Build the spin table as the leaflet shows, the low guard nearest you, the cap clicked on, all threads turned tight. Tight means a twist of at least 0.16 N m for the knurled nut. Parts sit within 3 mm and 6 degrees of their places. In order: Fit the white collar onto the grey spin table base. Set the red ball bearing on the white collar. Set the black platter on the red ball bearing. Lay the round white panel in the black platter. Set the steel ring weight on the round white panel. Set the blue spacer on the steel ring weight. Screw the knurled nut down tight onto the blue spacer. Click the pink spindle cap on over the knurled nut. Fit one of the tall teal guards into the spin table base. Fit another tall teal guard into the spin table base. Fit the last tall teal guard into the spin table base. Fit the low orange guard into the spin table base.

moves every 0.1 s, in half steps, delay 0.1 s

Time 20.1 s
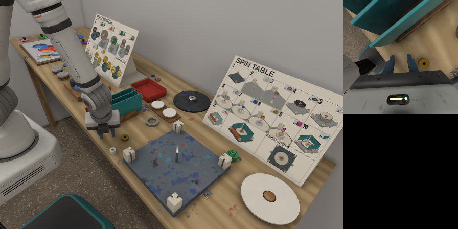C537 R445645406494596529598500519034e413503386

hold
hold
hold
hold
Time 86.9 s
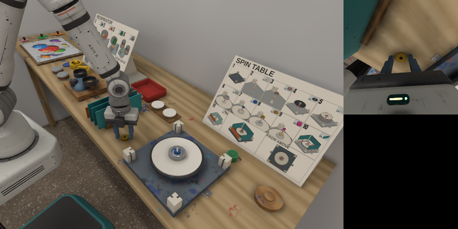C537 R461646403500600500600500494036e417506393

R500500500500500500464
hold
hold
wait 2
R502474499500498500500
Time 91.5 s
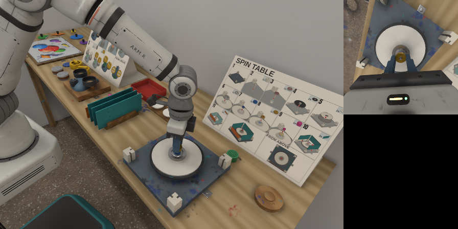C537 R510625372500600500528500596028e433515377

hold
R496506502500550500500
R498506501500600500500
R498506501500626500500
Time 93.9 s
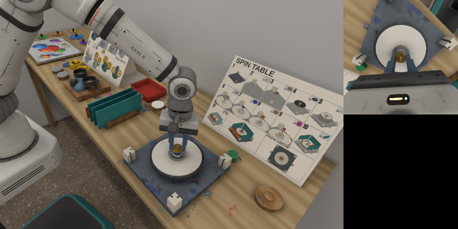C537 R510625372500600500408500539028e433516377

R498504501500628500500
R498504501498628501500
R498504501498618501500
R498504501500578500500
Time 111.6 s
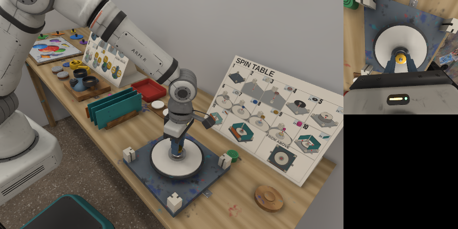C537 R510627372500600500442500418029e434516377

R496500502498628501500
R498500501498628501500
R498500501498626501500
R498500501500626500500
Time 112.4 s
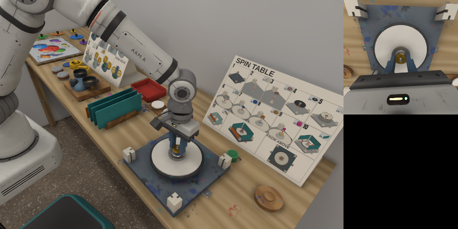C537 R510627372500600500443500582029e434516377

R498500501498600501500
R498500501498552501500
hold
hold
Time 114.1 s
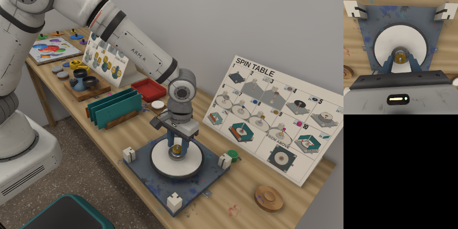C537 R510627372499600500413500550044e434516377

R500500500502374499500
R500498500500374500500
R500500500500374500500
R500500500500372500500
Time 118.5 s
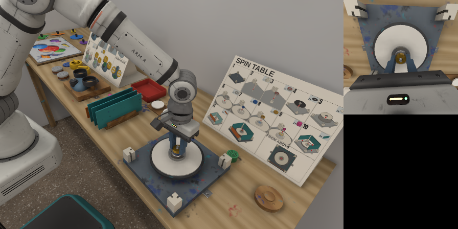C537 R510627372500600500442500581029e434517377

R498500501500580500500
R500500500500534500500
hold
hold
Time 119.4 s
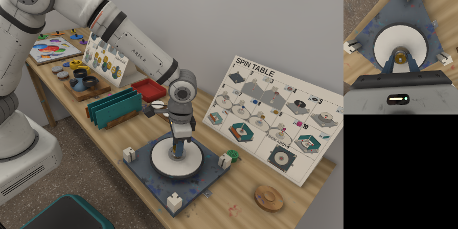C537 R510627372499600500484500599042e434517377

hold
hold
hold
R500474500500500500494
R499446503500498500500
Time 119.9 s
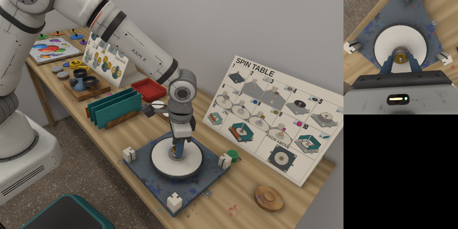C537 R510627372499600500484500599044e434516377

R489418515499490498500
R476410530500478500500
R462422549500464500500
R452444562500452500500
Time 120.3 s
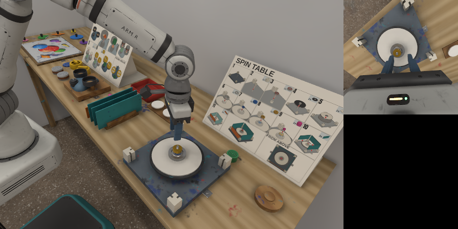C537 R506609378500600500470500595038e423509380

R446466568501444502500
R445482571501440502500
R447494570501440502500
R450500571500442500500
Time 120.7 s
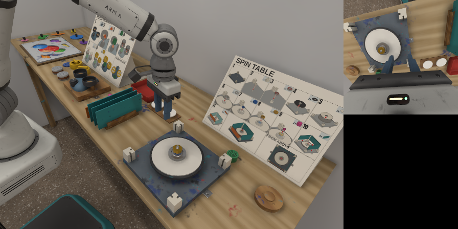C537 R496604390500600500438500579038e415504384

R450504571500442500500
R452508572503442501500
R455512573503442501500
R458514574501442502500
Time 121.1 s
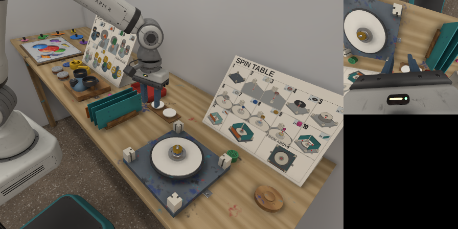C537 R486606405500600500412500547038e408501389

R458516576501440502500
R456516575501440502500
R455518573502442499500
R452516572502442499500
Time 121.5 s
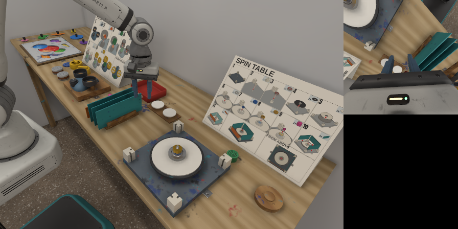C537 R476609423500600499400500501038e404501395

R449516569501442502500
R449514569501442502500
R448514568501442502500
R446512566503442501500
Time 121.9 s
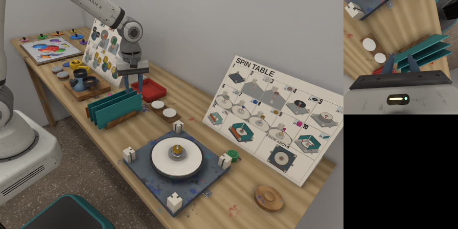C537 R466613437500600499408499460038e401500399

R446512566503440501500
R443514565500440500500
R443516565500442500500
R443516565501442502500
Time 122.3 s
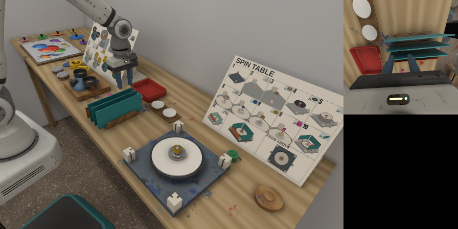C537 R456615449500600499429499429038e399501403

R445518565501442502500
R444522563503442501500
R441528566503442501500
R439534567501446502500
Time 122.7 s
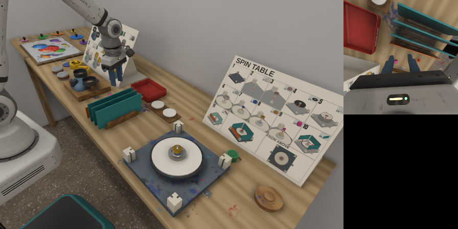C537 R444619463500600500464500407038e397502409

R442548564500456500500
R451558553500470500500
R468554533501484502500
R485542515503494501500
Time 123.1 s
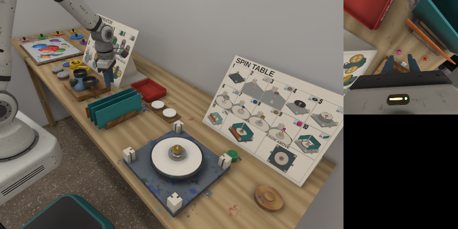C537 R433630475500600499492499400038e397505420

R495522504
hold
R500500500500500500500
hold
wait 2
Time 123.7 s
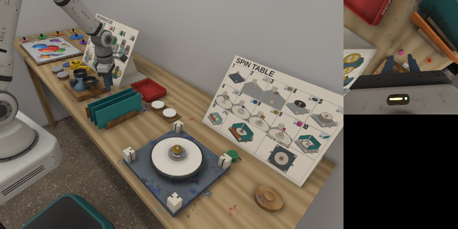C537 R432634476500600500493500400038e398507423

R499516498500500500492
R497534497
R497546497
R497546499
R500540500
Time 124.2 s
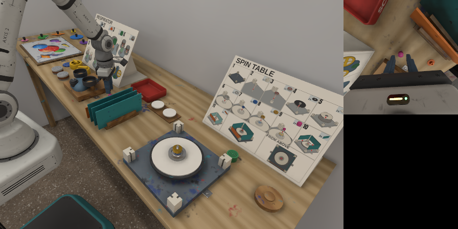C537 R432641476500600500493500400030e401511428

R500528500
R500514500
hold
hold
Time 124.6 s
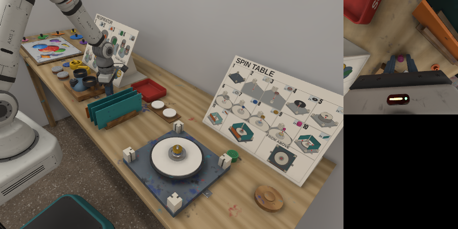C537 R432646476500600500493500400030e402512430

R500500500500500500470
hold
hold
hold
hold
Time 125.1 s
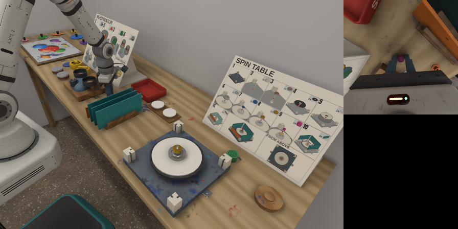C537 R432646476500600500493500400019e402512430

hold
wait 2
R502474499
R503444497
R511416485500494500500
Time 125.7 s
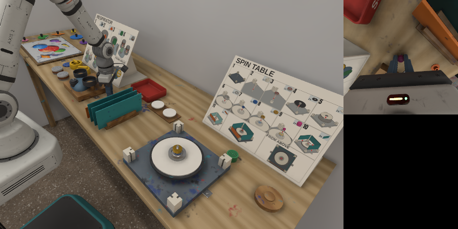C537 R432643476500600500494500400017e401510427

R522406471500488500500
R539410453500482500500
R550422438498478501500
R558440426498476501500
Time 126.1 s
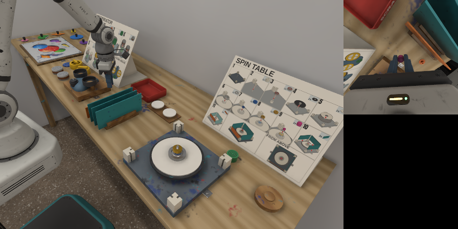C537 R438625469500600500503500400017e396503413

R564456421500476500500
R566470415500476500500
R567478413498474501500
R569486412497474499500
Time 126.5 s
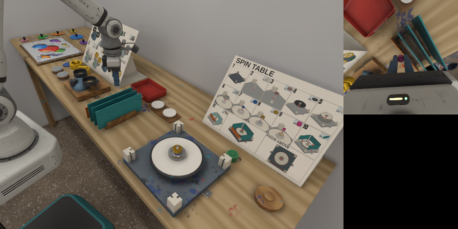C537 R450616452499600501520501402017e396500403

R571492411499474498500
R571498411499474498500
R572504409500474500500
R570510409498476501500
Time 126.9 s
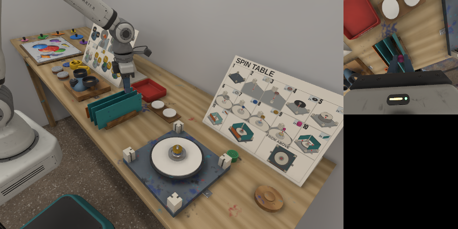C537 R463614436500600501536501407017e399500398

R570514409497476499500
R571516411499474498500
R571518411499474498500
R570514409499476498500
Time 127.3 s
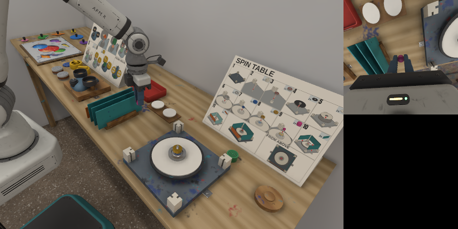C537 R477616418499600500552501415017e407502394

R568512410499478498500
R568508408500484500500
R569504408498490501500
R569502408
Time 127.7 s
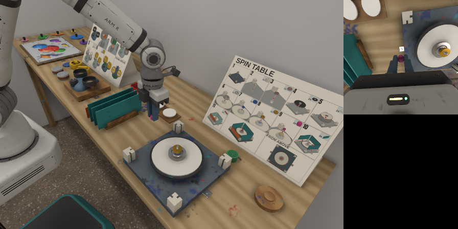C537 R492618396499600501565501424017e419507386

R567500411
R563502417499500498500
R554502427
R538506447
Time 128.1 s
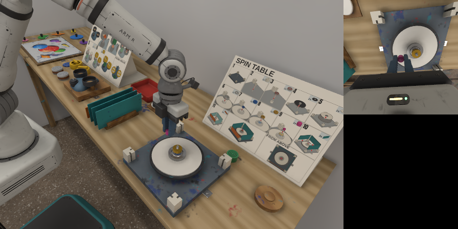C537 R504618380499600500566501425017e426511381

R525506468
R513506484
hold
hold
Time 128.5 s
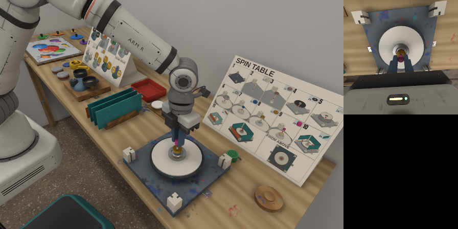C537 R510620372500600500566500425017e431514378

hold
hold
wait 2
R500508500
R501518502
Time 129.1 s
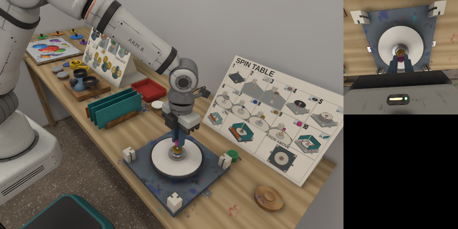C537 R510620372500600500566500425017e431514378

R501522502
R500520500
R498516501
R500512500
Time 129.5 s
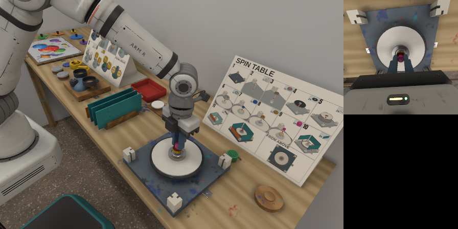C537 R510624372500600500566500425017e433515378

R499512503
R499514503
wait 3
R499508503
R498502501
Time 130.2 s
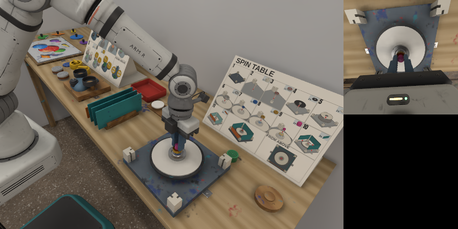C537 R510624372500600499566499425017e433515378

R498496501
R498492501
R498490501
hold
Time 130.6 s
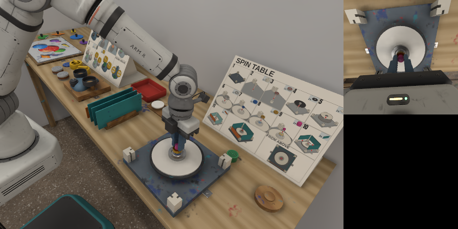C537 R510624372500600500566500425017e432515378

hold
R498494501500500500515
R498496501
hold
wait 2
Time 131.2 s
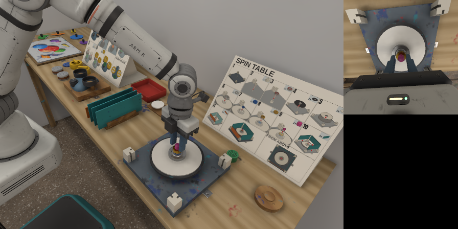C537 R510624372500600500566500425032e432515378

hold
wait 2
R497482503500500500512
R491464510
R471454530
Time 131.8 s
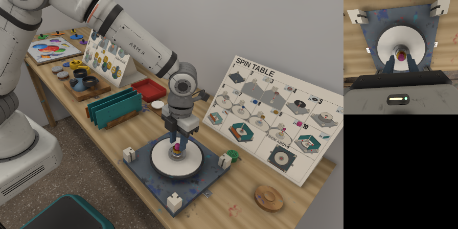C537 R510621373500600500566500425039e432515378

R452458551500498500500
R436462569
R426468577501498502500
R423474580501498502500
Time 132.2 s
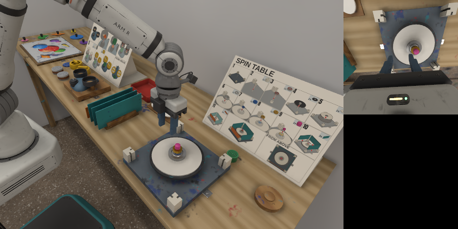C537 R498612386500600500567500425044e418506383

R424478582
R423486585500498500500
R421494586
R421500586501498502500
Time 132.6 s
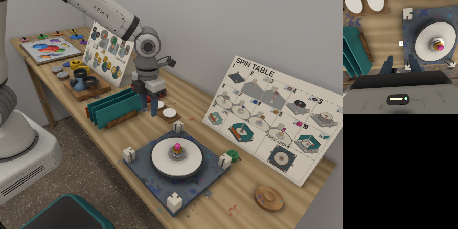C537 R482609403500600499568499426044e405501389

R423502585501498502500
R422500583
R420494582
R420486577
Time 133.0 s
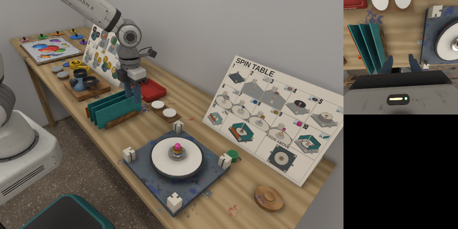C537 R466609421500600499568499427044e395498392

R426484571
R442488553
R462496533
R483500516
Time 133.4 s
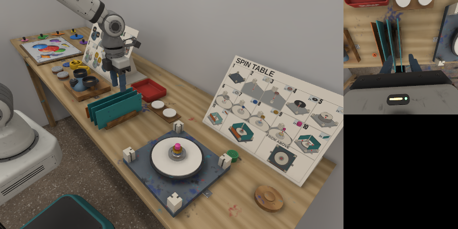C537 R454607431500600499568499427044e389496392

R494502507
hold
hold
hold
R501518497500500500478
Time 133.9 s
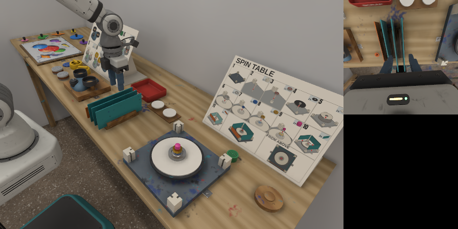C537 R453607433500600500568500427044e388496393

R502538495
R504558494
R504566494500502500500
R502564495
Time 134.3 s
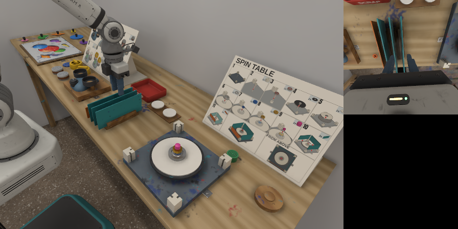C537 R453616432500600500568500427025e394498396

R501554497
R500540500
R497530499
R500516500
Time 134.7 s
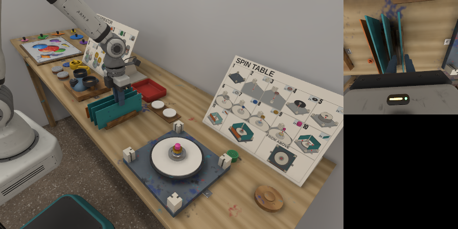C537 R454625432499600499568500426022e399500399

R500504500
hold
R500500500500500500478
R500500500
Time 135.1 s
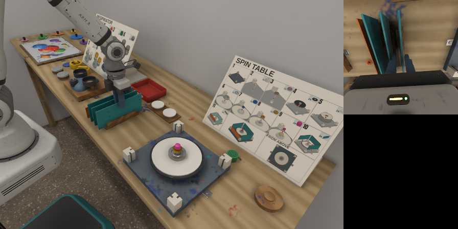C537 R454628432500600500568500426022e400500400

hold
hold
hold
hold
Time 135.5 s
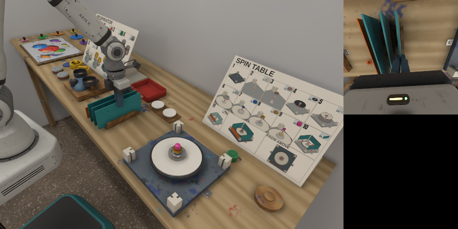C537 R454628432500600499568500426003e401500400

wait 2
R500474500
R504444498502498499500
R515418494502490499500
R527410486500480500500
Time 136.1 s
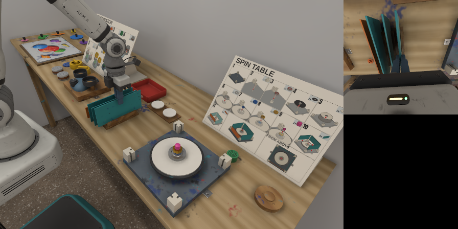C537 R454620431500600500568500427003e395498396

R542424480498472501500
R552448474500466500500
R560470472500462500500
R564480471500462500500
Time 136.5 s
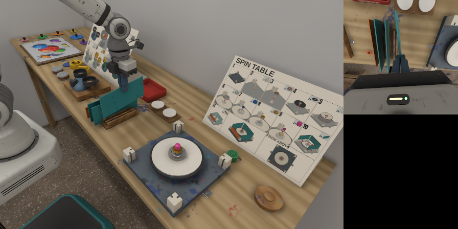C537 R463606427500600500582500443003e394498393

R564488471500462500500
R563494469500462500500
R566498470500460500500
R566502470499462498500
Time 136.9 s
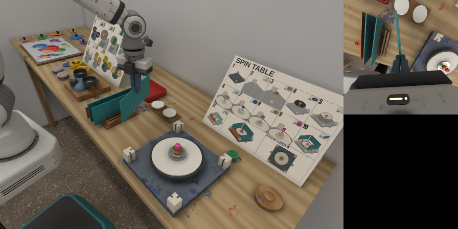C537 R476604421499600500595501468003e402500393

R566506472499462498500
R564506471500462500500
R564508473500462500500
R564510473500462500500
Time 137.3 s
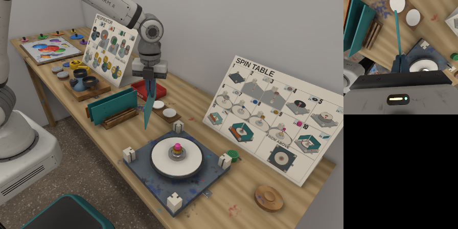C537 R488605415499600500600501492003e410503393

R564512471499462498500
R563512469501462497500
R562510467502462499500
R562508467500462500500
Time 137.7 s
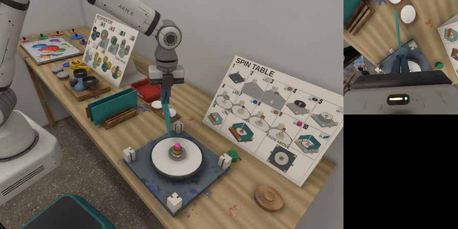C537 R501608409500600500598500519003e420508392

R564508466500462500500
R562508467499462498500
R563506465499462498500
R564506462500462500500
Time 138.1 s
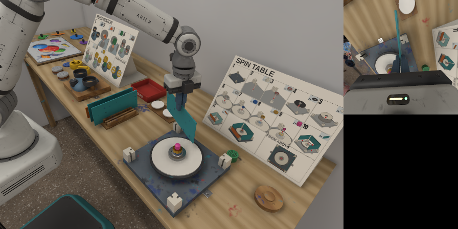C537 R515610401500600500588500548003e432516390

R567508459500468500500
R567512459500476500500
R551512467
R534512479501494497500
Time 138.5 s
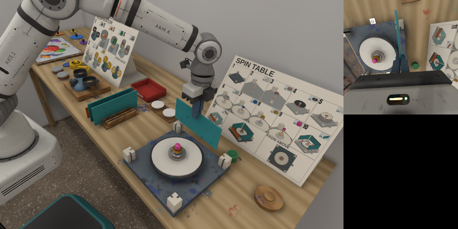C537 R529611393499600500576501565003e443524386

R516506491
R504502498500500500500
hold
hold
